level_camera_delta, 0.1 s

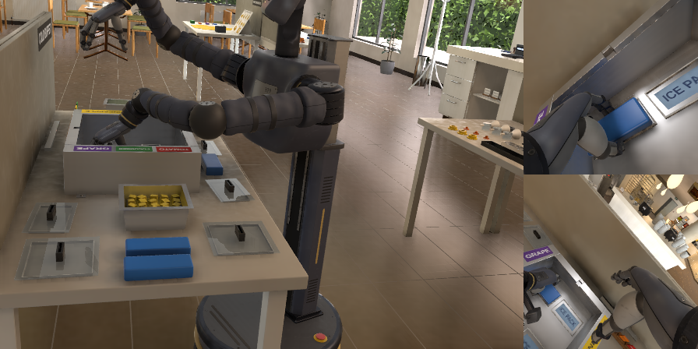R -458 234 1659, 0 100 0, -84 0 -54, 96, tips 15 -12 123, 21 106 124, 4 106 125, -13 107 122, -28 104 102. L -409 550 1502, 1 100 0, 97 -1 26, 58, tips 15 -10 125, 24 -83 126, 6 -83 126, -10 -42 56, -22 -42 51. Base. Camera 576, 3 34 94, 100 -9 0

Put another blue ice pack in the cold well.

R500500500 L501475500500500500509t500505500i500495500m500495500r500501504l500501503
